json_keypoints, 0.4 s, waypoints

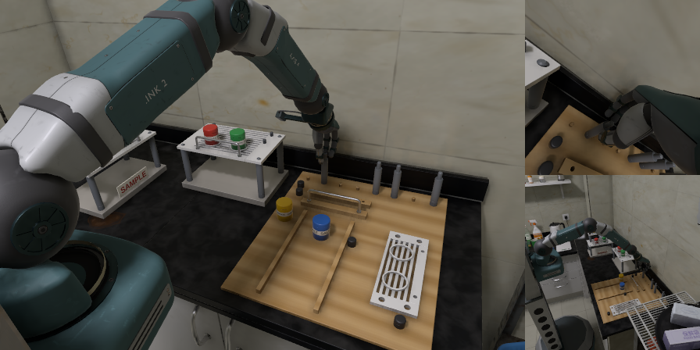R 739 -228 98, 0 0 -100, 94 -34 0, 27, tips 15 26 124, 24 69 126, 6 67 125. Base. Camera -147 -313 601, 81 24 -53, 25 -97 -6
{"arm": {"points": [739.6, -228.3, 218.0, 716.8, -220.5, 98.1, 761.2, -236.4, 97.9], "thumb": [15.0, 25.7, 124.5], "index": [24.2, 68.6, 125.7], "middle": [6.1, 67.2, 125.5]}, "base": [0.0, 0.0, 0.000]}

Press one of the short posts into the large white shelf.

{"arm": {"points": [738.8, -228.3, 202.9, 721.7, -222.6, 82.9, 755.5, -234.4, 82.8], "thumb": [15.7, 31.3, 122.7], "index": [23.4, 63.8, 124.4], "middle": [6.0, 63.7, 124.2]}, "base": [-0.2, 0.0, -0.001]}
